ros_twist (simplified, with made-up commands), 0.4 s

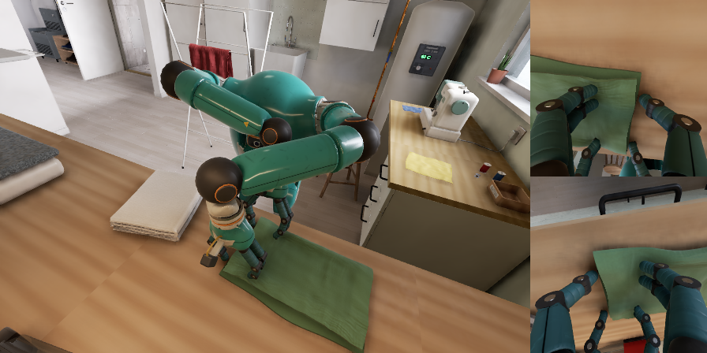R 490 179 22, 26 9 -96, 8 99 11, 58, tips 0 -38 145, 12 37 147, -12 37 147. L 611 169 21, -10 10 -99, -7 -99 -10, 57, tips 0 38 146, 12 -37 147, -12 -37 147. Camera 882 309 483, -75 -28 -60, -40 91 8

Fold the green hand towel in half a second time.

right_twist: {linear: {x: 0.002, y: 0.013, z: 0.000}, angular: {x: 0.07, y: -0.01, z: -0.01}}
right_gripper: {position: 0.042}
right_thumb: {thumb_x: 0.000, thumb_y: 0.010, thumb_z: 0.000}
right_index: {index_x: 0.000, index_y: -0.011, index_z: 0.000}
right_middle: {middle_x: 0.000, middle_y: -0.012, middle_z: 0.000}
left_twist: {linear: {x: 0.000, y: 0.014, z: 0.001}, angular: {x: 0.04, y: 0.01, z: -0.01}}
left_gripper: {position: 0.042}
left_thumb: {thumb_x: 0.000, thumb_y: -0.012, thumb_z: 0.000}
left_index: {index_x: 0.000, index_y: 0.010, index_z: 0.000}
left_middle: {middle_x: 0.000, middle_y: 0.012, middle_z: 0.000}
